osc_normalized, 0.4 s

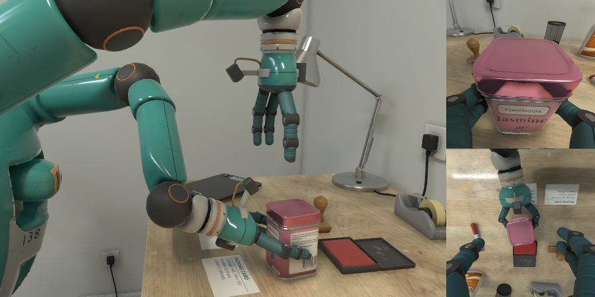R 577 -129 1114, 0 0 -100, -5 100 0, 109, tips 0 -64 146, 12 63 147, -12 63 147. L 609 -128 933, 90 15 -42, 17 -99 0, 67, tips 0 44 145, 12 -40 146, -12 -40 146. Camera 397 -701 1234, 15 97 -21, 99 -16 0

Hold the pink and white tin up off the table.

[0.051, 0.039, -0.027, 0.000, 0.001, 0.025, -0.74, 0.000, 0.000, 0.000, 0.000, 0.000, 0.000, 0.000, 0.000, 0.000, -0.066, 0.025, 0.279, 0.000, 0.001, -0.057, 0.18, 0.000, -0.006, -0.007, 0.000, 0.010, -0.004, 0.000, 0.010, -0.004]
